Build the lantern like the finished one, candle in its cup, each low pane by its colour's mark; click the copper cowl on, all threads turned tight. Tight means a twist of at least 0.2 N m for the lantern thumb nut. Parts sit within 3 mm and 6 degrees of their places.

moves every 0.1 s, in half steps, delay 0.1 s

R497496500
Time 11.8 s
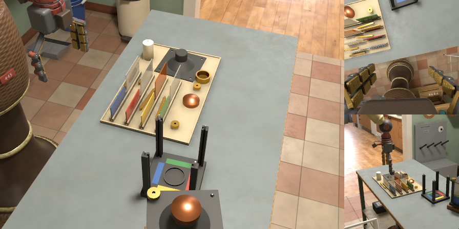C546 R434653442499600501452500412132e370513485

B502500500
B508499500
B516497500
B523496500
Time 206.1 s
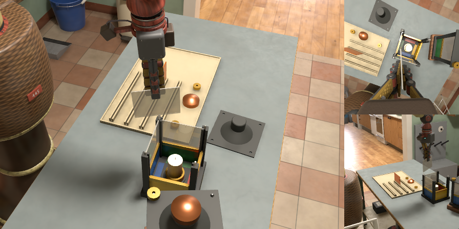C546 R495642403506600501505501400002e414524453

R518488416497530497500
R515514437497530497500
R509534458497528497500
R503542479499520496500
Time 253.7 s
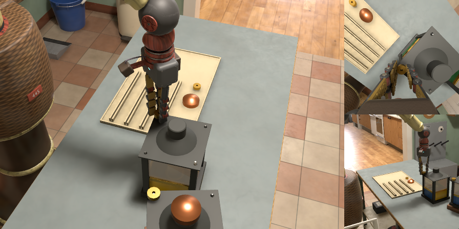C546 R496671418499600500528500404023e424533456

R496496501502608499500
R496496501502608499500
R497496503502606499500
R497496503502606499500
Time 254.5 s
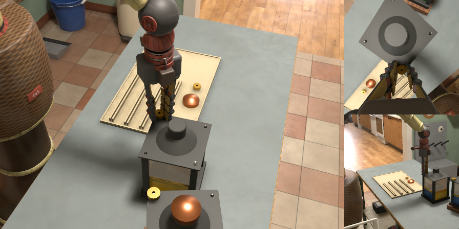C546 R495671417499600500403499476023e424533456

R498496504502608499500
R498496504500608497500
R498496504500608497500
R498496504500608497500
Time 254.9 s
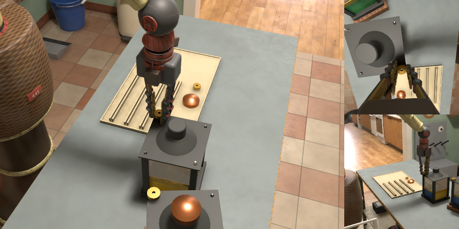C546 R495671417499600500415499553023e424533456

R500496503500608497500
R500496503500608497500
R500496503500606497500
R500496503500606497500
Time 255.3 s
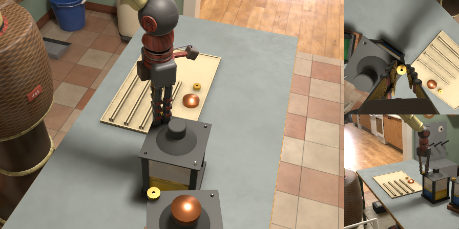C546 R495671418499600500470500596023e424533456

R501496502500600497513
R501496502500564497500
hold
hold
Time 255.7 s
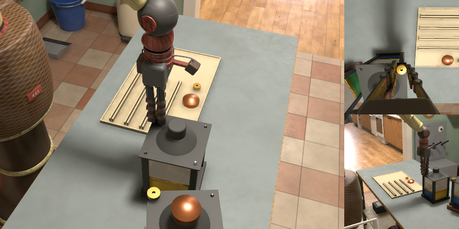C546 R495671418500600500528500596030e424533456

R497498500500500500500
hold
hold
hold
hold
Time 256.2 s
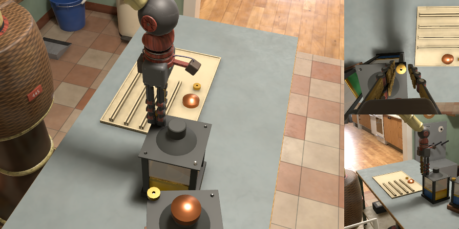C546 R496671418500600500528500596037e424533456

hold
R497498500
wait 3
R496496498500456500500
R496496498500410500500
R497496500500394500500
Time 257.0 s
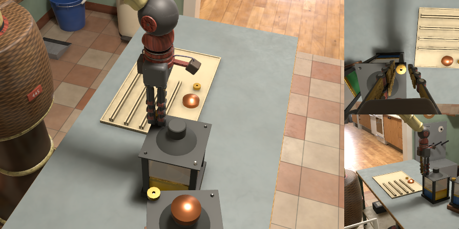C546 R495671418500600500516500599036e424533456

R497498500500392500500
R497498500500392500500
R497496500500392500500
R497496500500392500500
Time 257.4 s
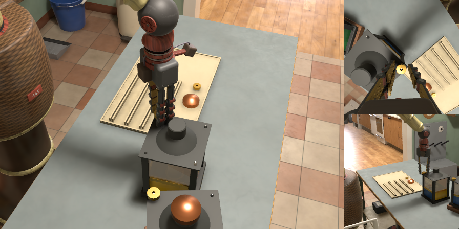C546 R495671418500600500432500573036e424533456

R497496500499394498500
R496498498499394498500
R496496498498392501500
R497496500498392501500
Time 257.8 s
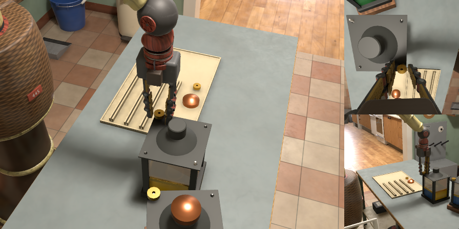C546 R495671418500600500400500502036e424533456

R497496500500392500500
R497498500500392500500
R496498498500392500500
R497496500498394501500
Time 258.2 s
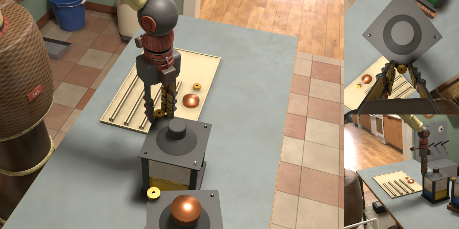C546 R495671418500600500430500429036e424533456

R499496498498394501500
R499498498500392500500
R497498500500392500500
R497496500499392498500
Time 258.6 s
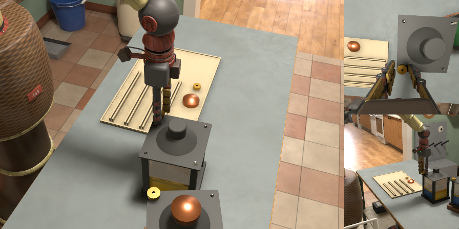C546 R496671418500600500503500400036e424533456

R497496500499392498500
R496496498498394501500
R496496498498394501500
R497498500500392500500
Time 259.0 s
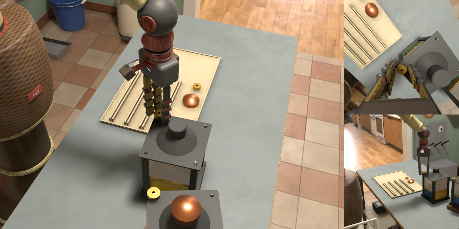C546 R495671418500600500574500432036e424533456

R497498500500392500500
R497496500500392500500
R497496500500400500500
R497496500499438498500
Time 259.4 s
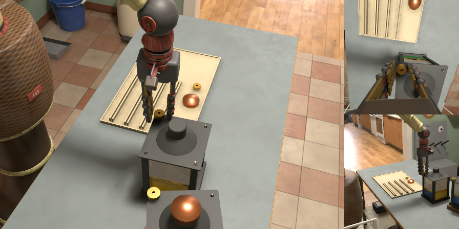C546 R495671418500600500600500506036e424533456

R497496500499478498500
Re518500493
R497498500500500500464
hold
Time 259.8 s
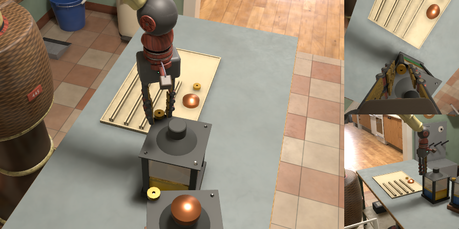C546 R495671418500600500597500525037e424532456

hold
hold
hold
hold
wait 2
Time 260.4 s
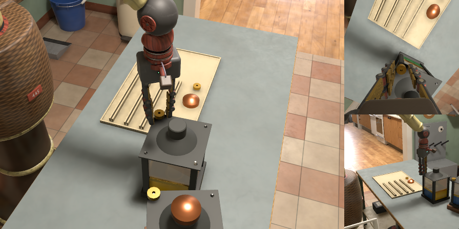C546 R495671418500600500597500525034e424532456

hold
hold
hold
hold
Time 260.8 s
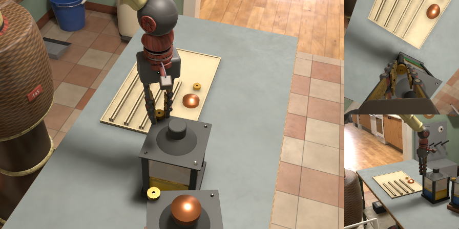C546 R495671418500600500597500525024e424532456

hold
hold
hold
hold
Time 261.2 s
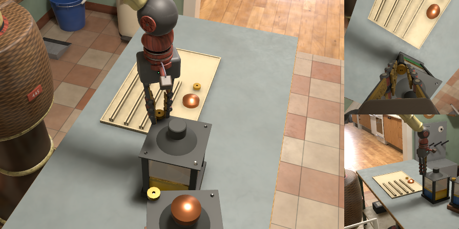C546 R495671418500600500597500525024e424532456

R497496500500544500500
R497496500502590499500
R497496500502606499500
R497496500502608499500
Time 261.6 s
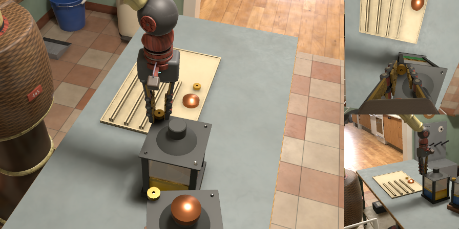C546 R496671418500600500596500473023e424533456

R497496500502608499500
R496496501502608499500
R496496501502608499500
R496496501502608499500
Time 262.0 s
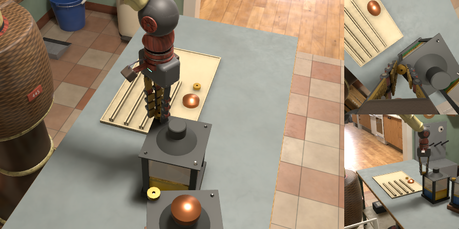C546 R496671418500600500555500417023e425533456

R496496501502608499500
R496496501500608500500
R497498503500608500500
R497498503502608499500
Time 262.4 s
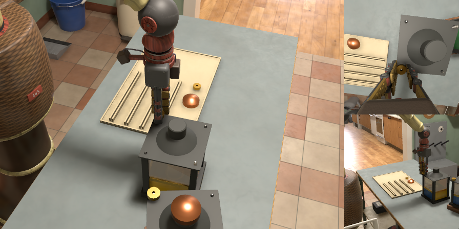C546 R495671417500600500469500405023e425533455

R497498503502608499500
R497498503502608499500
R497498503502608499500
R498498504502606499500
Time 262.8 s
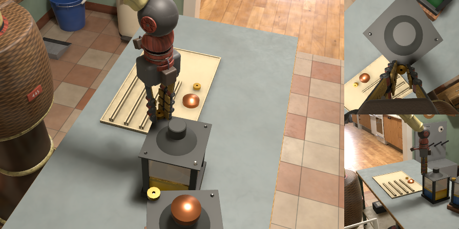C546 R495671417500600500410500457023e424533455

R500498503502608499500
R500498503502608499500
R500498503502608499500
R500498503502608499500
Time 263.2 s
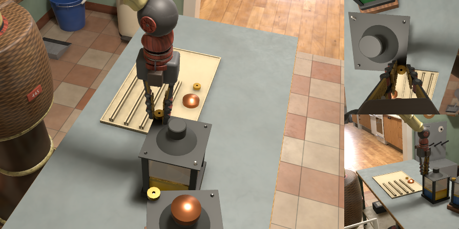C546 R495671418500600500406500535023e425533455

R498498501502608499500
R500498500502608499500
R500498500500608497500
R500498500500608497500
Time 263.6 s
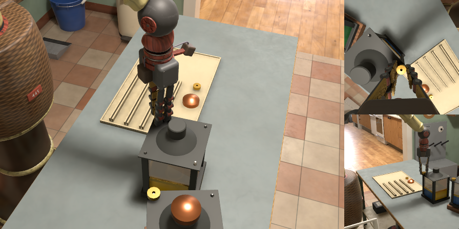C546 R495671418499600500460499592023e425533455

R500498500500608497500
R500498500500600497513
R500498500502564499500
hold
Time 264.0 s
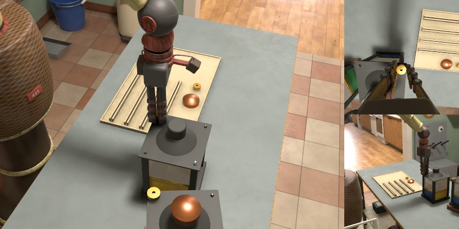C546 R495671418499600500526500597023e425533455

hold
hold
hold
R496500498499500498500
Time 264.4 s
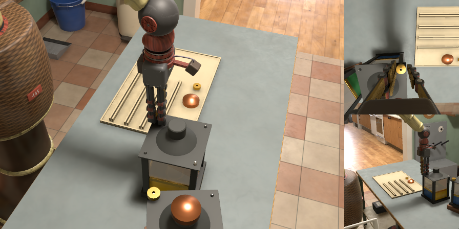C546 R496671418500600500528500596037e425533455

hold
hold
hold
R497500500500454500500
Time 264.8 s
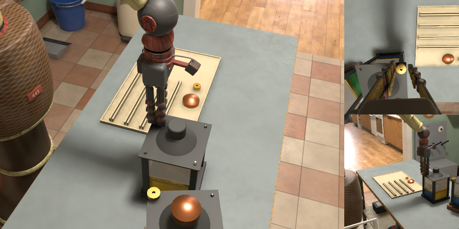C546 R496671418500600499528500596036e424533456

R497500500500408500500
R497500500500392500500
R497500500500392500500
R497500500500392500500
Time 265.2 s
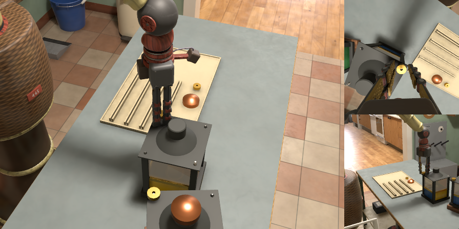C546 R495671418500600500457500590037e424533456

R497500500500392500500
R494500500500392500500
R497500500500392500500
R497498500500392503500
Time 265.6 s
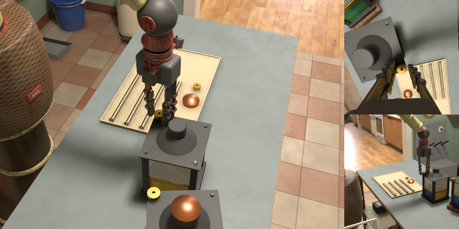C546 R496671418501600500405501531037e424533456

R496498501500392503500
R497500503500392500500
R496500501500392500500
R497500500498392501500
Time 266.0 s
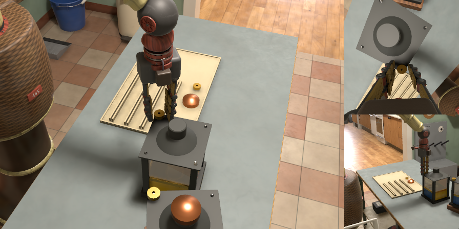C546 R495671418500600500412500453037e424533456

R500500497500392500500
R500500497500392500500
R497500497499392498500
R497500500500392500500
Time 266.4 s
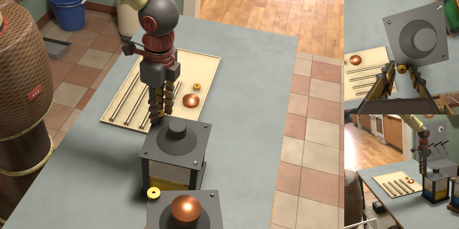C546 R495671418500600500473500404037e424533456

R499500498500392500500
R502500499500392500500
R498500501500392500500
R496500501500392500500
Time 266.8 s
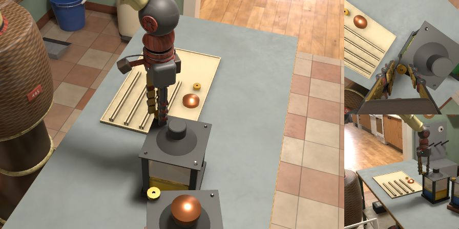C546 R496671418499600499542500409037e425533456

R496500501500392500500
R497500500500392500500
R497500500500392500500
R496500501500392500500
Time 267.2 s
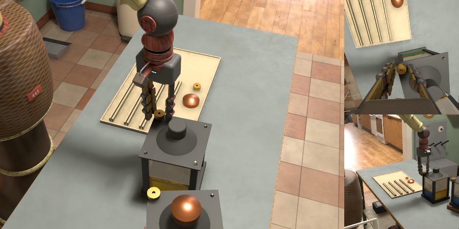C546 R496671418500600499597499477037e424533456

R497500503501398502500
R497500503500436503463
R502500499500476500500
Re509498492
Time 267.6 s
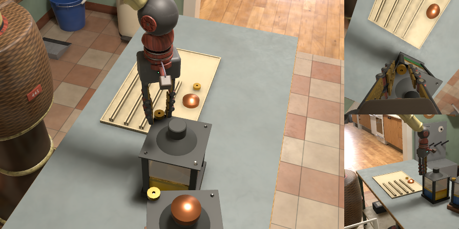C546 R496671418500600500597500525037e425533456

hold
hold
hold
hold
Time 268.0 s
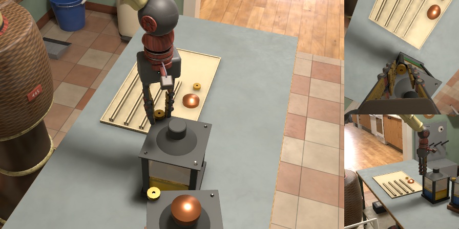C546 R495671418500600500597500526028e425533455

hold
hold
hold
hold
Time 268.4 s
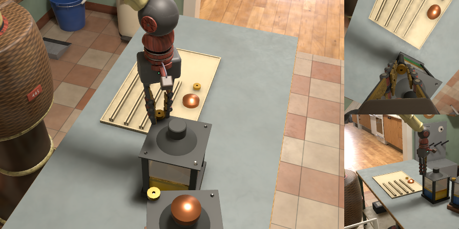C546 R495671418500600500597500526024e425533455

hold
hold
hold
R497498500500546500500
